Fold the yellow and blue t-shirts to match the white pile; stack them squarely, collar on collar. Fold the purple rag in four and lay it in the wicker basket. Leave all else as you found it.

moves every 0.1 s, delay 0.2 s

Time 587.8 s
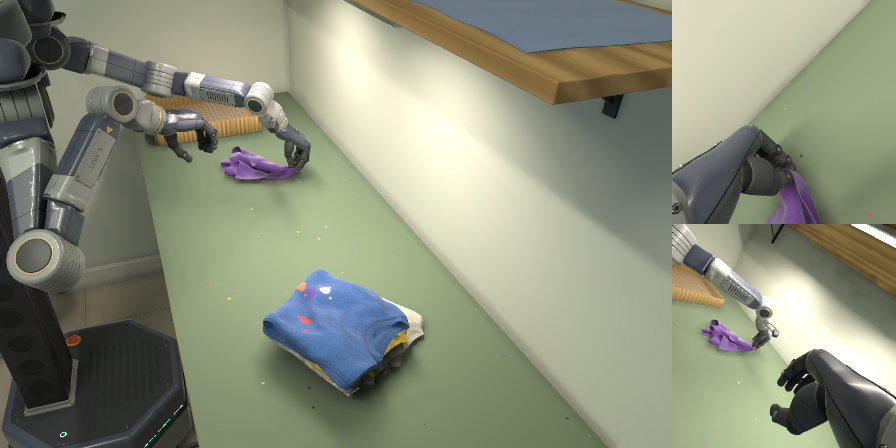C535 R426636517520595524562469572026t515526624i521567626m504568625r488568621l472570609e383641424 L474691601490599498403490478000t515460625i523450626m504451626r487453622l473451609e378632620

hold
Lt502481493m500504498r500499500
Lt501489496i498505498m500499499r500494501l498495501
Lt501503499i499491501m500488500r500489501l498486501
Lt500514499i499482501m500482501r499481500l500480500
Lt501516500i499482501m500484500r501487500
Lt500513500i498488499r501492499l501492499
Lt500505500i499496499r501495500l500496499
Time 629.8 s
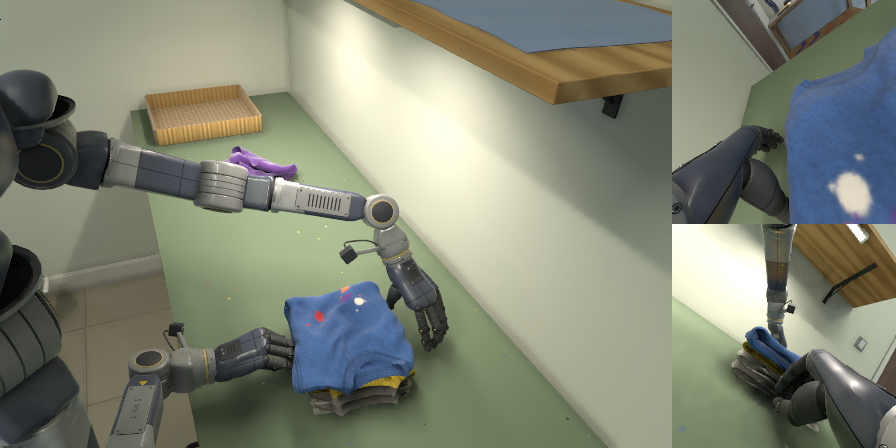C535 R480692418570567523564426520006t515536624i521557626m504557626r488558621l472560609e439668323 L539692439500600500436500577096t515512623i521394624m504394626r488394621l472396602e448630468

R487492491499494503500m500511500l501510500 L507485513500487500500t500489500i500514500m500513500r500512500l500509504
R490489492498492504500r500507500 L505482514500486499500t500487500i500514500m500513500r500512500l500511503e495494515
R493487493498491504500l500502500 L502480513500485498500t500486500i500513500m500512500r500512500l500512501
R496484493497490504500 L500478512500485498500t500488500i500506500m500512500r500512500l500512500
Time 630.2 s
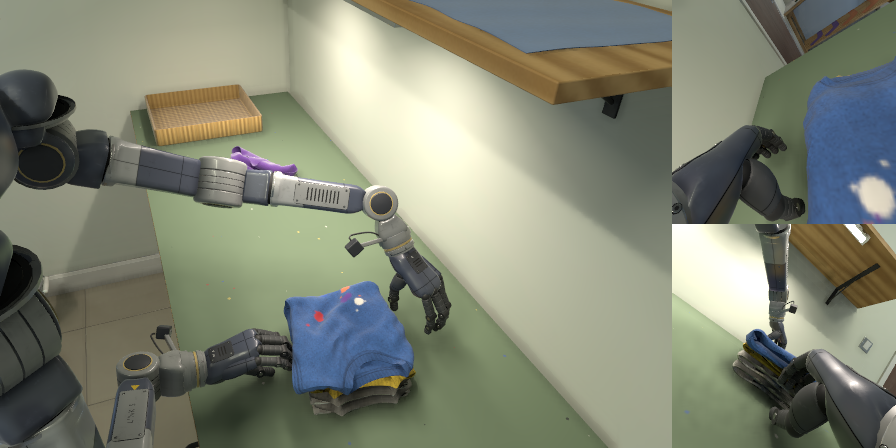C535 R475689415566570527565429526038t514520624i521574626m504573625r488573621l472575610e447664317 L542687445500600500424500564067t515494624i521415625m504410625r488410621l472408608e447628472

R497481493497490504500 L500477511499485499500t500492500i500504500m500512500r500511500l500510500
R498480493498490504500 L500477510499485499500t500498500i500503500m500505500r500505500l500505500
R499479493498490504500 L499478510499485499500t500498500m500504500r500504500l500503500
R500480494498489504500 L497480510500486499500t501494499i500503500
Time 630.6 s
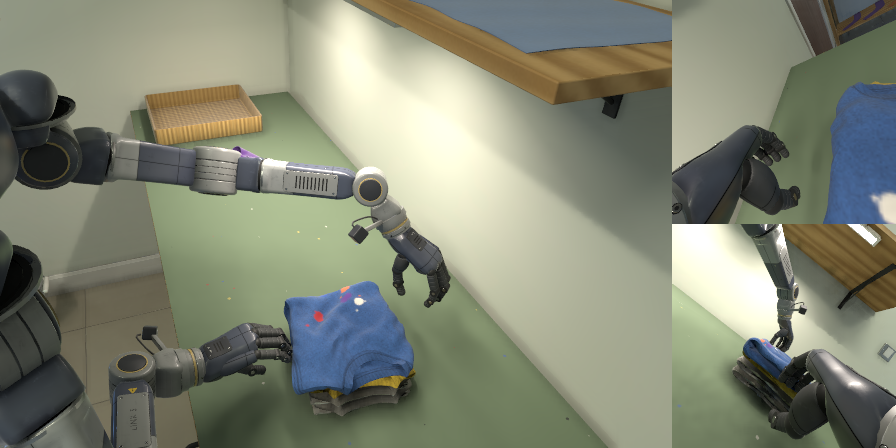C535 R474682412556576533565435539040t514519624i521574626m504574626r488575621l472577610e456655309 L543677450502600499411502545040t515480624i521425625m504425625r488425621l472423609e443626480

R502481494498489503500 L495481510500486499500t500499500i500501500
R504481494497490503500e513475481 L494481509500485499500t500494499i500504500m500502500e494491512
R504481495497490503500 L493481508500485499500t500502500i500499500m500501500
R506480496497489502500 L491482508500485499500i500499500
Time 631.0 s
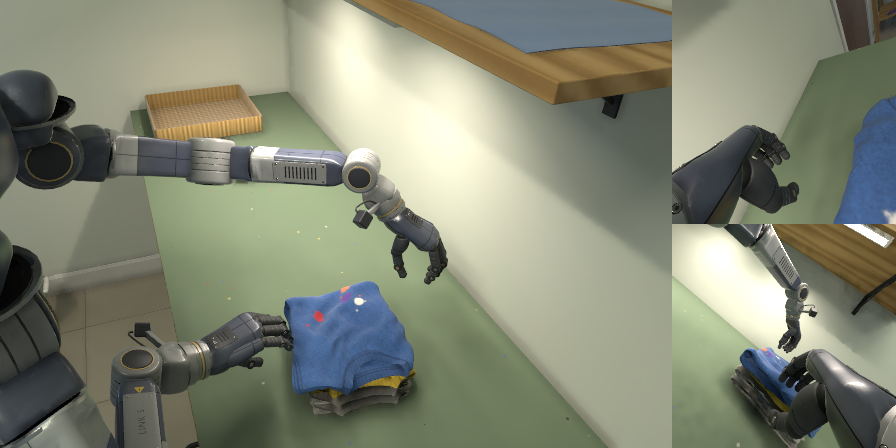C535 R474674409546580539561440552040t514519624i521574626m504574626r488575621l472577610e463645301 L542669455504600500403504524034t515477624i521428625m504427625r488427621l472425609e440623486

R507481496497489502500 L491482508499485499500m500499500
R508482496497489502500 L490484508499485499500
R508482497497489503500 L489486508500485499500
R508483498498489503500 L490488507500486499500
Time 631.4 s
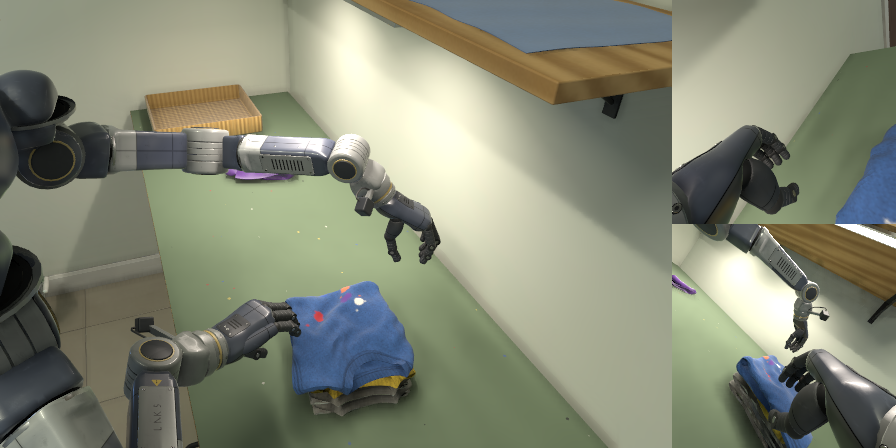C535 R477666408536584542553445564040t514519624i521574626m504575626r488575621l472577610e470629293 L539661459506600500400506500036t515478624i521428625m504428625r488427621l472425609e437621490

R509484499498489502500 L490490507500486500500e499493504
R510485500497490501500 L489492506500485500500
R510486501498490501500 L489494505500485500500
R511487501498490501500 L488496505500485500500
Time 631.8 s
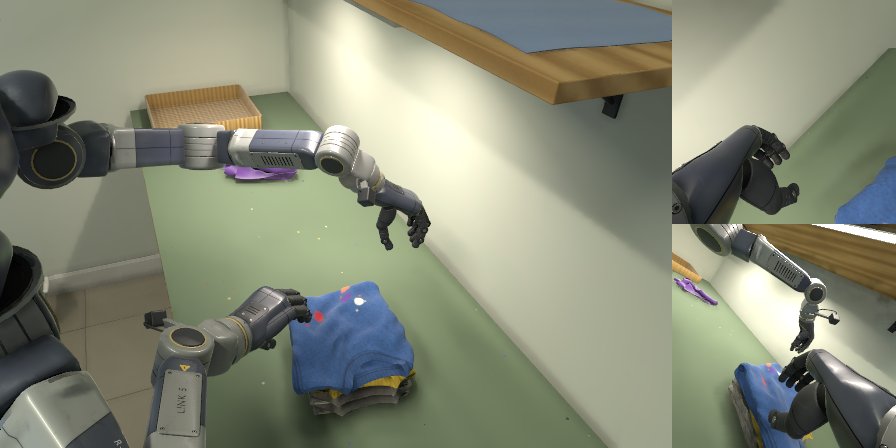C535 R481659407525587543543450575040t514519624i521574626m504575626r488575621l472577610e475608290 L534656462507600502403507478036t515478624i521428625m504427625r488427621l472425609e435620492

R512487501498490501500 L488496504500485500500
R513488503498490501500 L487496504500486500500
R514489503498490501500 L487497503500486500500
R511491503498492501500 L489498503500488501500
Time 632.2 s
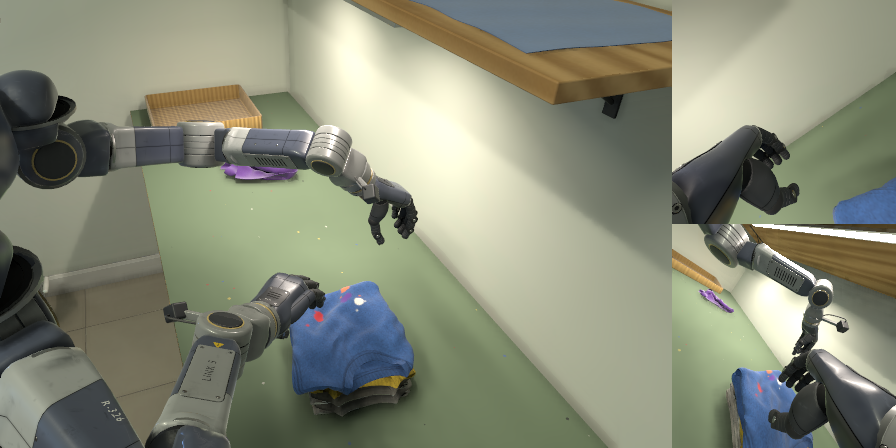C535 R486653408517589543532453583040t514519624i521574626m504575626r488575621l472577610e476591291 L529654465507600503411508456036t515478624i521428625m504427625r488427621l472425609e435620492

R508494502499494500500 L492499502500492501500
R504497501500497500500 L496499500501496500500
R500499500 L498499499
hold
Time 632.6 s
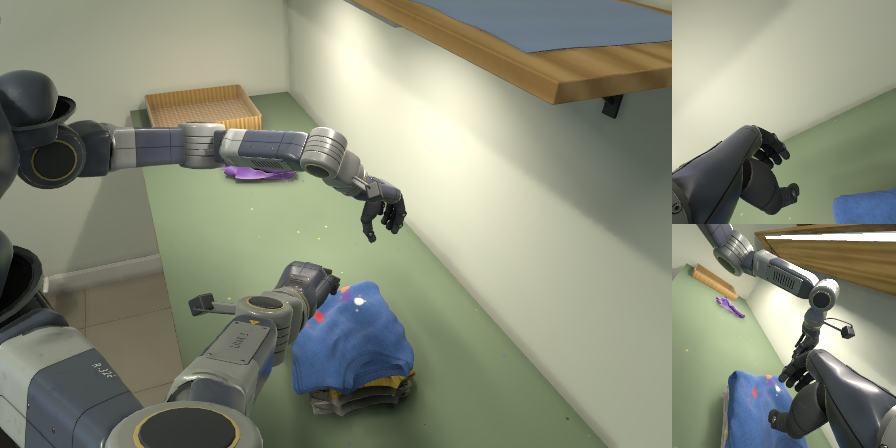C535 R491650409511590543523456587040t514519624i521574626m504575626r488575621l472577610e477583293 L525653466506600504419507442036t515478624i521428625m504427625r488427621l472425609e436620491

hold
hold
hold
L499500500
hold
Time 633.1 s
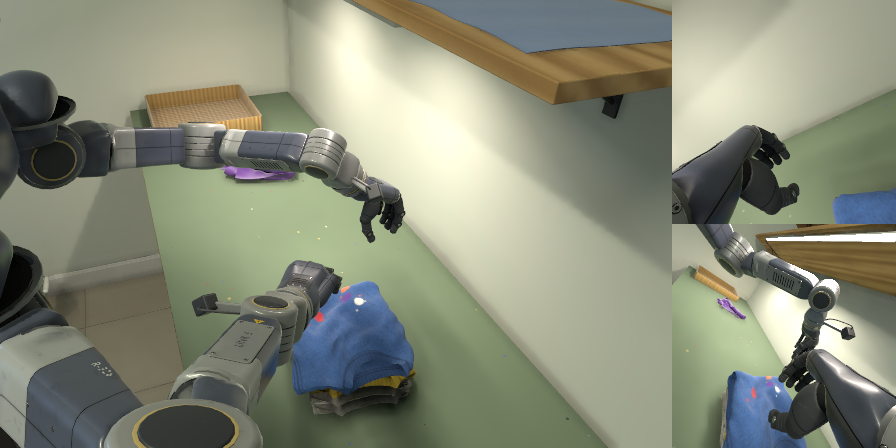C535 R491650409511590543523456587040t514519624i521574626m504575626r488575621l472577610e477583293 L525653466506600505419507442036t515478624i521428625m504427625r488427621l472425609e436620491

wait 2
B500502500
B500506500
B499512500
B498519500
B498526500
